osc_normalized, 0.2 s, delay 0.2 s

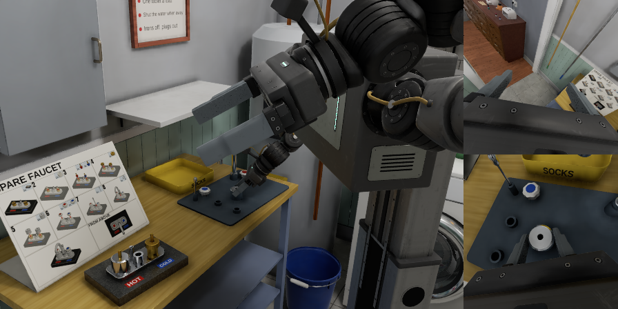R 204 -538 41, 62 -22 -75, -34 -94 0, 48. L 449 419 607, 87 -7 -48, -6 -100 4, 110. Base. Camera 509 860 758, -18 -91 -37, -98 19 2

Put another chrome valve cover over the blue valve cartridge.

[0.059, 0.072, 0.106, 0.001, 0.001, 0.042, 0.30, 0.000, 0.000, 0.000, 0.000, 0.000, 0.000, -1.00, 0.000, 0.000, 0.000]
